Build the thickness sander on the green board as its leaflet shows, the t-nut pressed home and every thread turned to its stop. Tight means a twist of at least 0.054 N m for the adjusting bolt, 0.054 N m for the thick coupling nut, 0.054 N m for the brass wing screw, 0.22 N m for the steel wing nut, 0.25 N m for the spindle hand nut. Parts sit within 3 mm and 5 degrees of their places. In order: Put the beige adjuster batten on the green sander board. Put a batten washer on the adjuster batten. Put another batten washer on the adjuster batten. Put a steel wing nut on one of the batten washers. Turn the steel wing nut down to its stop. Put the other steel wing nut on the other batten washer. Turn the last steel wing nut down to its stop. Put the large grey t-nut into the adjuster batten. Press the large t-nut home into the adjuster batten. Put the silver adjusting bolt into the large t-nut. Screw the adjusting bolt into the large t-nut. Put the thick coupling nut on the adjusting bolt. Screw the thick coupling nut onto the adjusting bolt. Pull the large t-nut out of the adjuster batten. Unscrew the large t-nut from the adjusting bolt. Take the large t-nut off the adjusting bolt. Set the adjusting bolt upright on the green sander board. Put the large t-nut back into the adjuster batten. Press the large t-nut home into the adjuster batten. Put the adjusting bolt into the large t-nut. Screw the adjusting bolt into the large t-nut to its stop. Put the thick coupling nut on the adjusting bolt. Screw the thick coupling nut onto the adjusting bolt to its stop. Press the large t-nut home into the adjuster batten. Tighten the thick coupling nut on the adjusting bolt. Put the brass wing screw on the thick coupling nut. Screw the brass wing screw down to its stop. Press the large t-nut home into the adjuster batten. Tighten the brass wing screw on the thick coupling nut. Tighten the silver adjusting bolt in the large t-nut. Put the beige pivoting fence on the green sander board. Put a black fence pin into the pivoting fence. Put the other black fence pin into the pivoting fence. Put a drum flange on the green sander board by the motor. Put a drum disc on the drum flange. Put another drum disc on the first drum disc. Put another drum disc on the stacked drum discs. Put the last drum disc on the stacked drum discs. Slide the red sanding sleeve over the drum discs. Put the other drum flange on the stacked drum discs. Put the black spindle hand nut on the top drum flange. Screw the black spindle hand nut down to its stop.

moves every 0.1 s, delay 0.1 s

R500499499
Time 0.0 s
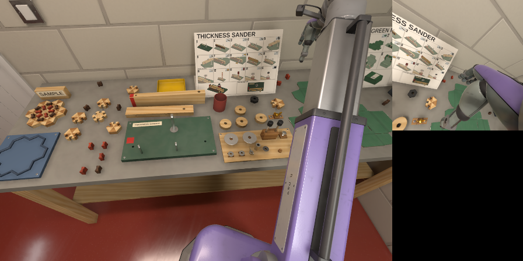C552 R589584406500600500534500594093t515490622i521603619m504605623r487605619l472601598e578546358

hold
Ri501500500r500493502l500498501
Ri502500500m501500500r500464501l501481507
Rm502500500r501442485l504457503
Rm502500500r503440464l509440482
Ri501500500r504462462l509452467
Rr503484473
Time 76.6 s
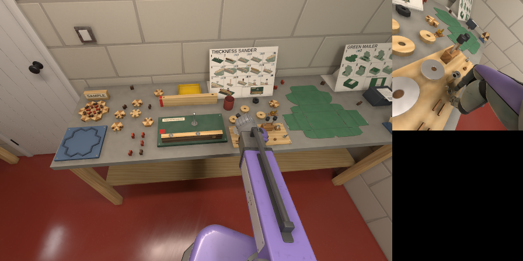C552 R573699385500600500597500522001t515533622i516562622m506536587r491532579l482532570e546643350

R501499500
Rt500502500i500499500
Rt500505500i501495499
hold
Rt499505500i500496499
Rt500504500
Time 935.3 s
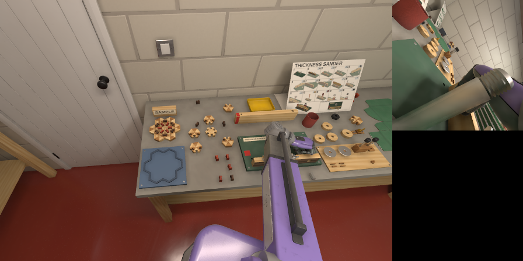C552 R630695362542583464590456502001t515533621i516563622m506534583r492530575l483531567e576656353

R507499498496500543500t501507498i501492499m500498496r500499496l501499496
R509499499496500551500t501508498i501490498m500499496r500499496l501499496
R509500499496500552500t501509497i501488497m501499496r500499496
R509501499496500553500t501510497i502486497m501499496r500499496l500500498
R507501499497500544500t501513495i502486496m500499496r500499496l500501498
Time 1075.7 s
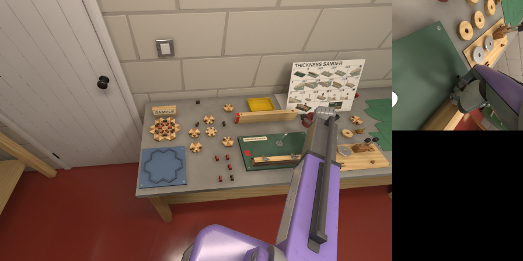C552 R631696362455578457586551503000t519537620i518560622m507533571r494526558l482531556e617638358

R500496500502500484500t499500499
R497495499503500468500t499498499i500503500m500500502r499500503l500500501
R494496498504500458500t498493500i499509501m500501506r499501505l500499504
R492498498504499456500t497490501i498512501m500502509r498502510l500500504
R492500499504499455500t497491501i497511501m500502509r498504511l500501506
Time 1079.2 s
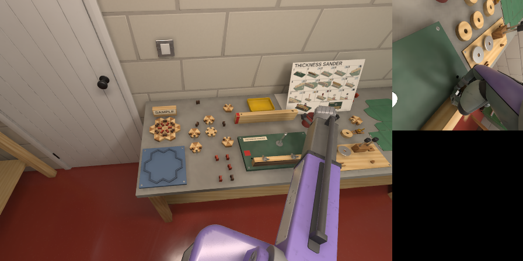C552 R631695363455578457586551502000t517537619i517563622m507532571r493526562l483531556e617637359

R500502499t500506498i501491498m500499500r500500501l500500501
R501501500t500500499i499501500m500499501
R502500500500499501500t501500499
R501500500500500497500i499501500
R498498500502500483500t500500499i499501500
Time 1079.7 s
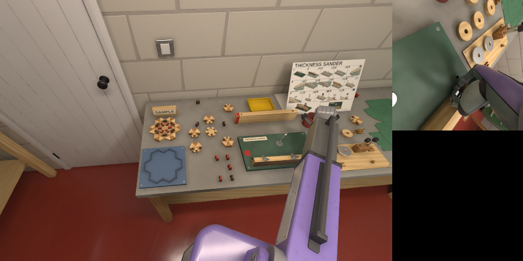C552 R631695363455578457586551503000t517535619i517564623m507532571r494526562l483531557e618637359

R496496499503500468500t500498500i500503500
R493496498504499459500t499493501i499507500m500501503r499501505l500500503
R492498498504500455500t498489502i499508500m500501506r499503508l500500505
R492500499504500455500t499492502i499505500m500503512r499502508l500501509
R493501500504499457500i499502500r499503509l500501506
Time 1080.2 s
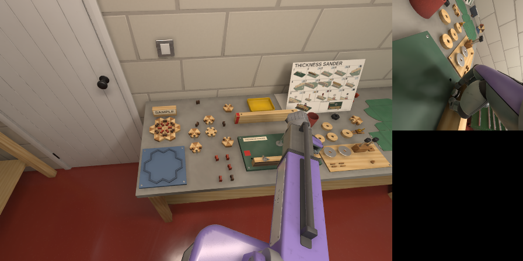C552 R630695362506592461600494503011t516526621i516572623m507532575r493528568l482531561e593642355

R495500500503499472500t499499501i499499500
R497500500501499487500i499498500m499501503r499502505l500501502
R500500499500500497500m499501503l500501505
Rl500501505
Rm500501502
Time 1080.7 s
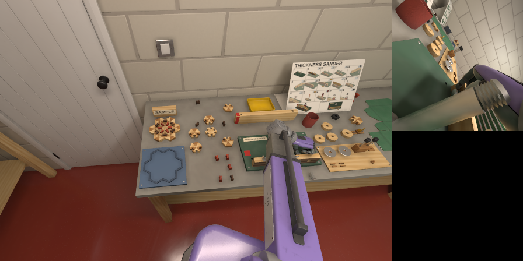C552 R630695363536586464592462503014t515524622i515571623m506535585r491531577l482532568e578654353

R500499499500500498500t500503500i500499500
R500500499501500494500t500507500i500496500m500501501
R499500499501500493500t500510500i500493500
Rt500510500i501490499
Rt500504500i501494499
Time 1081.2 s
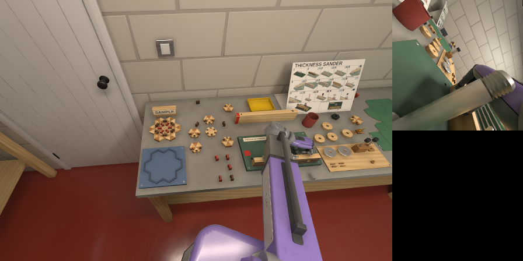C552 R630695363542583464590456503005t515532622i515567623m506536587r491531578l482532570e577656353

R501500499500500501500t500504500i500503500
Rt501511496i501489498m500499498r500500498l501500500
Rt503523489i504474492m500498496r500499496l501499497
R501500499500500501500t503523488i505472491m500498496l501499496
R502502499500500502500t502513494i503483495m500498496r500499496l502499496
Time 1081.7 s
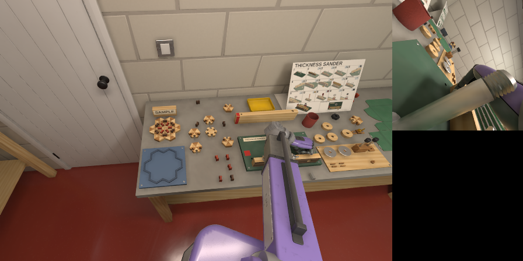C552 R630695363542584464590457503000t515537621i516563622m506535584r491531576l482532568e577656353

R503503499499500512500t501511495i502485496m501498496r500499496l502500496
R505503499497500527500t502513495i503484496m501499496r500499496l501500496
R507502498496501540500t502516493i503480494m500499496r500499496l501499496
R507502498496501546500t503519492i504475492m500499496r500499496l500499496
R506502499496500548500t503522489i505472490m500499496r500499496l500500497
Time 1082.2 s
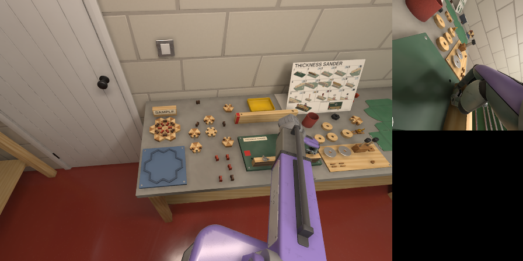C552 R631696363507592461600494503000t515537620i516563622m507533578r492529571l484531561e588647355

R506502500497499550500t503526487i505470488m500499496r500499496l500500498
R504502500498499540500t503529485i506467486m500499496r500500496l500501498
R502501500499500522500t503528485m500500496r500500496
Rt503529484
Rm500501498r499502501
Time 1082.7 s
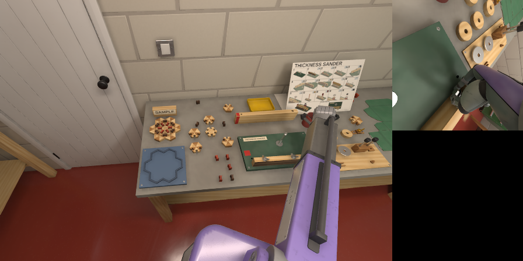C552 R631695363455578457586551502000t516537621i517562622m507532572r493527562l483531556e617637359

hold
Rt502522489i503474491m500500499r499501500
R501502500t501508497i501491498m500499500r500500501l500500501
R502501500t500499500i499500500m500500501l500500501
R502500500501500501500i499501500m500500501l501500500
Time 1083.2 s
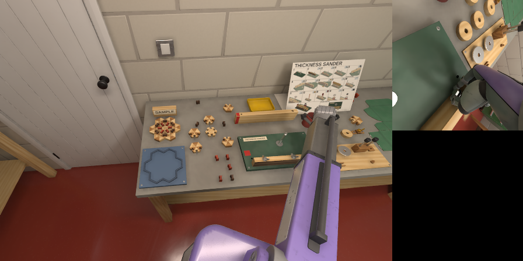C552 R631695363455578457586551502000t516536621i518563623m507532571r493526562l483531556e617637359

R501500500501500497500i499501500l501500500
R498498500502500483500t500500499i500501500
R496497499503499468500t500498499i500503500
R493496498503499459500t500493500i500506500m500501505r499501504l500499504
R492498499504500456500t500491501i499506500m500502509r499501506l500500505
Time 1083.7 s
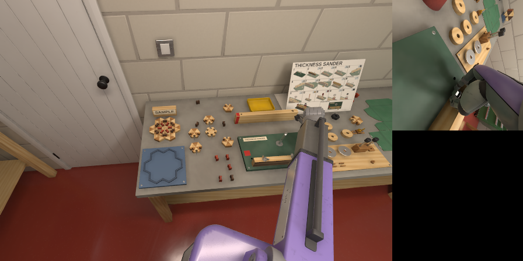C552 R631695363479589459597525504001t516533621i517566623m507532572r493527563l483531556e607638357

R492500499504500454500t499493501m500502511r499503508l500501509
R493501499504499457500t499497501i498501500m499503508r499502507l500501505
R495500500503499471500i499499500m499502506r499501504l500500506
Rr499501503l500500505
Rr500501503l500501506
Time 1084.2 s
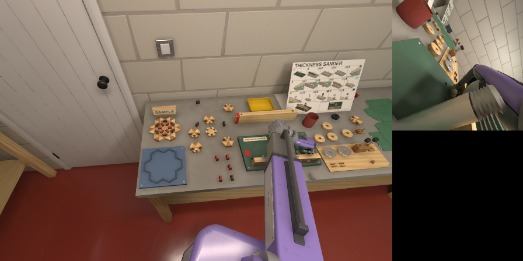C552 R630695363536586464593463503013t515525622i515570623m506536585r492529573l482531566e579653353

Rm500501501r500501503l500501502
Rr500501502l500501502
R500500499500500498500t500504500i500496500m500500501l500501502
R499500499500500494500t500507500i500493499
R499500499500500493500t500510500i501490499
Rt500503499i500497500
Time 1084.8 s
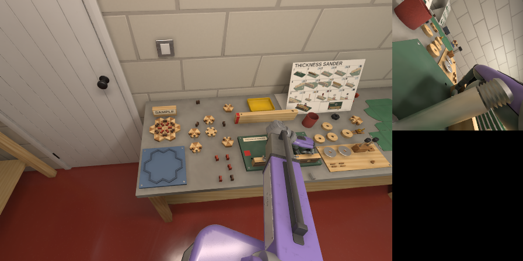C552 R630695363539585464591459503008t515528622i515566623m506536587r492531578l482532570e577655354

Rt501511495i502487497m500499497r500499497l501500498
R500500498501500501500t503520490i504476492m500498496r500499496l502499496
Rt502515493i503481494m500498496r500499496
R500499499t502515494i503480494m501498496r500499496l502499496
R500500499500500501500t502517492i504476492m501498496r500499496l501499496
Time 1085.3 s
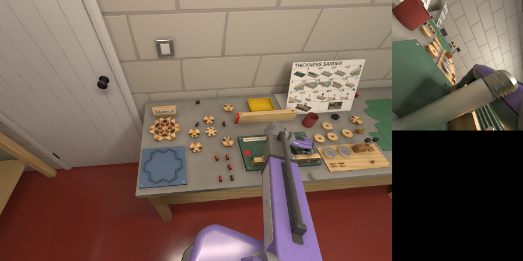C552 R630695363542584465590456503000t515536620i516562622m506534583r492530575l483531567e577656353

R502503499499500502500t503521490i505473490m500499496r500499496l501499496
R503503499499500512500t503518492i504477492m500499496r500499496l501500496
R505503499498501527500t503520491i505473490m500499496r500499496l501500496
R506502499497501540500t504522489i506469487m500499496r500499496
R507503499496500547500t504523488i506467486m500499496r500499496l500500498
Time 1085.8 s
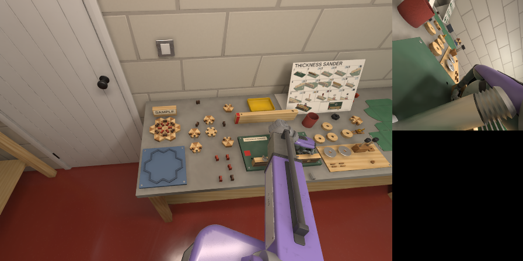C552 R631696363527589463596472503000t515537619i516563622m507532577r492529569l484530560e582651354

R506503499496500549500m500500496r500500496l500500498
R505503500496499549500
R504502500498499540500m500500497l500501499
R502501500499499522500
R500502500500500508500m500500498r499502500
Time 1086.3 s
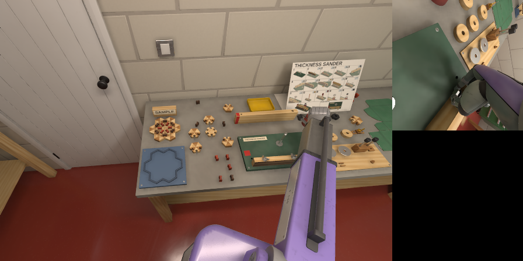C552 R631696363459580457588547503000t516537619i516562622m507532572r493527563l483531557e615638359

hold
hold
hold
R501503500t502512495i502483495r499501501
R501502500t501500500i500501500r500500501l501500500
R501502501500500501500t500499500r500500501l501500500
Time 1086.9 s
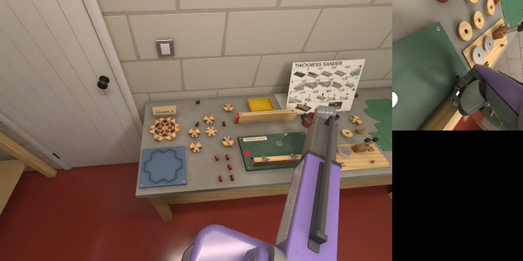C552 R631695363455578457586551502000t516536619i517562622m507532570r493527560l483531556e617637359

R501501503501500497500r500500501l500500501
R499499502502499484500t500500499i500499500l500500501
R496497501503499469500t500499500i500501500m500500501r499501501
R493496499504500459500t500495500i500505500m500500502r499500502l500500502
R492498499504500455500t499491501i499507500m500501507r499502507l501499505
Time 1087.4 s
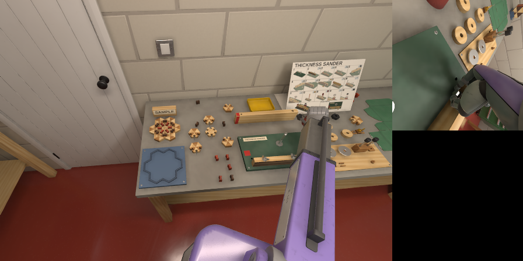C552 R631696363472587458595532503000t516534619i516565623m507532570r494527561l482531556e607638358

R492500499504500455500t499492502m500501506r498503509l501499508
R492501499504499457500m500503511r499502510l500500506
R495500499503499471500i499501500r499501505l500501504
Ri499499500m499502507r499501503l500501502
R500499500r499501503l500501502
